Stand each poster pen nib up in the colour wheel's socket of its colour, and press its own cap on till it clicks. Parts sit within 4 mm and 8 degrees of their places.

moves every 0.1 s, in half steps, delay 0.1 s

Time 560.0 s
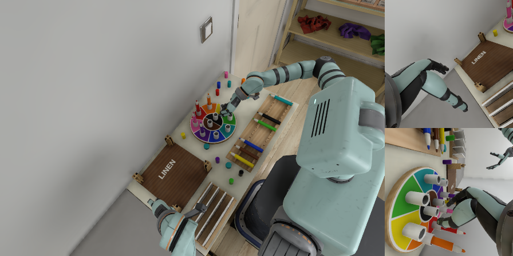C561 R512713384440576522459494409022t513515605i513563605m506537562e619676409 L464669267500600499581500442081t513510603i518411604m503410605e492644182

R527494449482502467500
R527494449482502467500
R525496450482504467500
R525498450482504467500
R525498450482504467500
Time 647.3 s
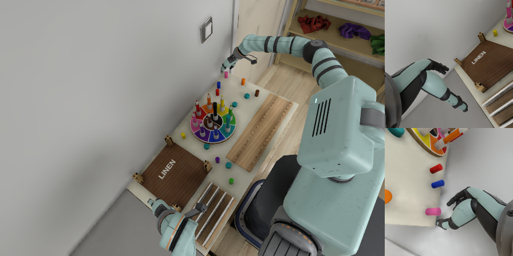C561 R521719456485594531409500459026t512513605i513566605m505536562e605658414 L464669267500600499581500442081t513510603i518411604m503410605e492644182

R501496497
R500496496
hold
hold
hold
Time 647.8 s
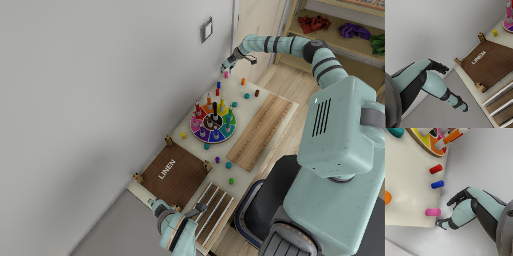C561 R521718456485594531409500459026t512513605i513566605m505536562e605658414 L464669267500600499581500442081t513510603i518411604m503410605e492644182

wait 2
R504530498t500505500i500495500
R504558500
R504546500t500505500i500495500
R502520499t500505500i500495500
R501504497t500504500i500495500
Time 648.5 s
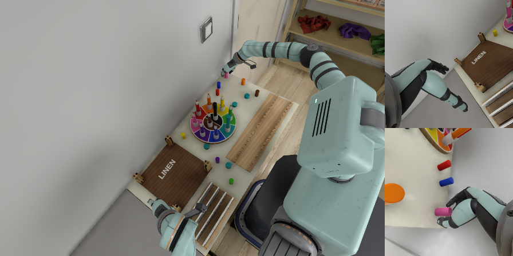C561 R522728456485594531409500459018t513517605i513561605m505536562e603664413 L464669268500600499581500442081t513510603i518411604m503410605e492644182

Rt500504500i500495500
Rt500505500i500495500
Rt500505500i500495500
Rt500505500i500495500
Rt500502500
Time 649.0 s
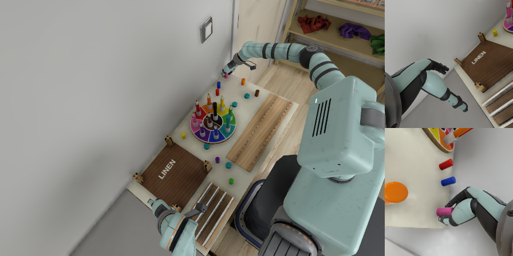C561 R521728456485594531409500459009t513524605i513554606m505536562e603664413 L464669267500600499581500442081t513510603i518411604m503410605e492644182

R502494499t500504499i501496499
R502490499t500507498i501493498m500500498
R500474496m500500497
R496456488t500508498i501492498
R489436474m500500497
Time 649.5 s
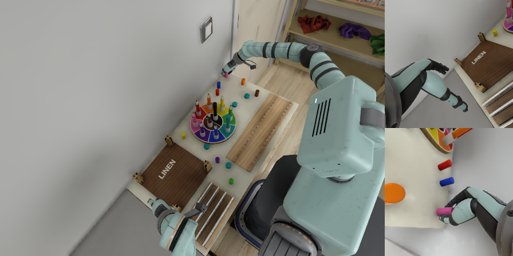C561 R521725456485594531409500459007t513525605i513552606m506536560e605661413 L464669267500600499581500442081t513510603i518411604m503410605e492644182

R479424457e508446507
R471422443m500500497
R465430435
R461436428
R458442422t501508498m500501498
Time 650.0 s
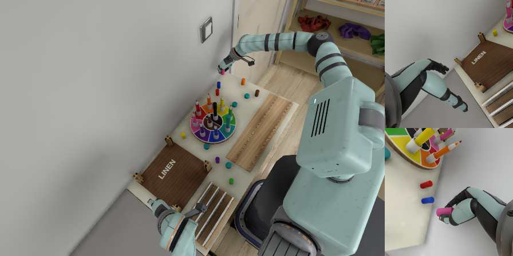C561 R513706442486594532409500459007t513525605i513552606m506537556e606647414 L464669267500600499581500442081t513510603i518411604m503410605e492644182

R457448421
R456454419
R458458418e464474497
R456462414e459476495
R454466414e453482493
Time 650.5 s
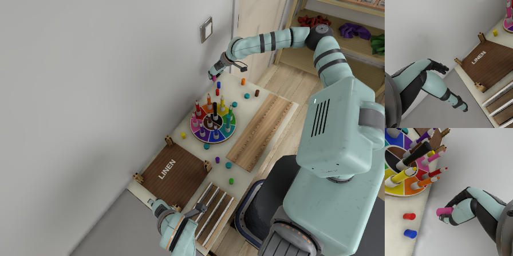C561 R501693419486594532409500459007t513525605i513552606m506538555e599639413 L464669267500600499581500442081t513510603i518411604m503410605e492644182

R454470414e445486491
R454476414e441488488
R453482412
R454488409
R454492411
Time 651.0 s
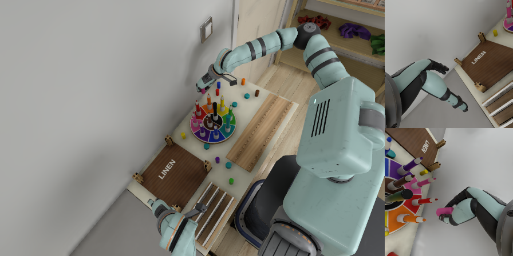C561 R488687395486594531409500459007t513525605i513552606m506538555e583635410 L464669267500600499581500442081t513510603i518411604m503410605e492644182

R457500421
R464510433
R478518455
R493522479
R502516495
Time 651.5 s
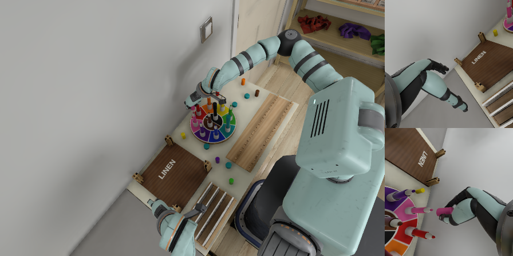C561 R478690378486594531409500459007t513525605i513552606m506538555e571637405 L463669267500600500581500442081t513510603i518411604m503410605e492644182

hold
hold
R502496499
hold
hold
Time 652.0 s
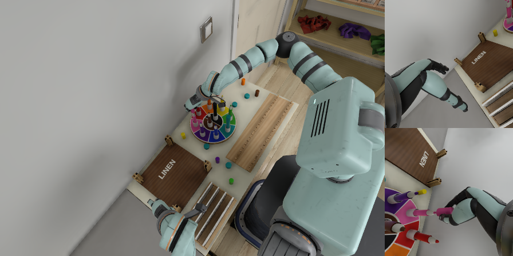C561 R478692377486594531409500458007t513525605i513552606m506538555e571638405 L463669267500600500581500442081t513510603i518411604m503410605e492644182

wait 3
R505498502
hold
hold
R503496501
hold
R503498501t500509498i502490497
R505508502498500501500t500512497i502487496m500500499
